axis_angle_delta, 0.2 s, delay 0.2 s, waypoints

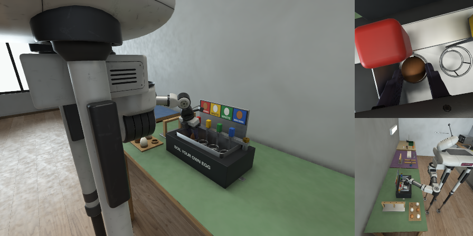R 661 159 873, 33 -1 -94, -3 -100 0, 38. Base. Camera 46 -418 1275, 62 71 -33, 76 -66 -1

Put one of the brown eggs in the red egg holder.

position: -1.0 0.0 3.0; rotation: 0.54 0.33 0.78 0.7; gripper: 4.7
base: 0.0 0.0 0.0
